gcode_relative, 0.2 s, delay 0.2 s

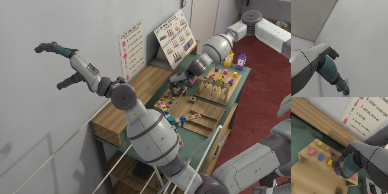R 757 -59 109, 0 0 -100, 100 1 0, 6, tips 21 37 153, 24 73 155, 9 55 81. L 865 667 702, 91 37 -18, -20 0 -98, 119, tips 21 14 152, 30 -130 154, 6 -130 154. Camera 232 1080 1158, 42 -63 -65, -85 -53 -4

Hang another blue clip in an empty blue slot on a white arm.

T1 G91 G1 X-0.1 Y0.2 Z20.8 A0.0 B0.0 C0.0 S0.0
T1 M100 (middle) 0.0 1.1 -0.5
